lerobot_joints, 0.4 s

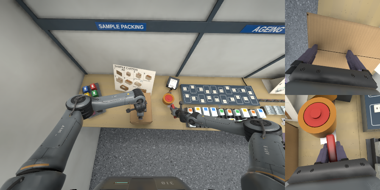R joints 55 50 -119 89 2 -31 -78, 456 -289 913, 53 9 -84, 11 -99 -3, 26. L joints 63 12 -98 83 -73 -25 71, 396 16 1005, 0 0 -100, 100 2 0, 94. Torso joints 690. Base. Head 0 67. Camera 218 0 1799, 39 0 -92, 0 -100 0
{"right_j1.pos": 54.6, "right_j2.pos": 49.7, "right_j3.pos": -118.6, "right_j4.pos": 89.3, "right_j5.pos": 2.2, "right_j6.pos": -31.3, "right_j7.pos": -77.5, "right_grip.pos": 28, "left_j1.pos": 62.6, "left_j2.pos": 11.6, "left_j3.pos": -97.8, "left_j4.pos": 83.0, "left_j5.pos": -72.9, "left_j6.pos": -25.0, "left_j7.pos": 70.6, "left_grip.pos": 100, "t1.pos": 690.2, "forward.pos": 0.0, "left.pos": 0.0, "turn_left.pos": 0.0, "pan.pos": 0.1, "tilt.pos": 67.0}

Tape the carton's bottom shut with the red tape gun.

{"right_j1.pos": 62.1, "right_j2.pos": 52.5, "right_j3.pos": -105.3, "right_j4.pos": 95.2, "right_j5.pos": -27.1, "right_j6.pos": -22.7, "right_j7.pos": -49.9, "right_grip.pos": 0, "left_j1.pos": 62.2, "left_j2.pos": 11.6, "left_j3.pos": -98.1, "left_j4.pos": 82.7, "left_j5.pos": -72.4, "left_j6.pos": -25.0, "left_j7.pos": 70.2, "left_grip.pos": 100, "t1.pos": 689.9, "forward.pos": 0.0, "left.pos": -0.2, "turn_left.pos": 0.0, "pan.pos": 0.0, "tilt.pos": 67.0}
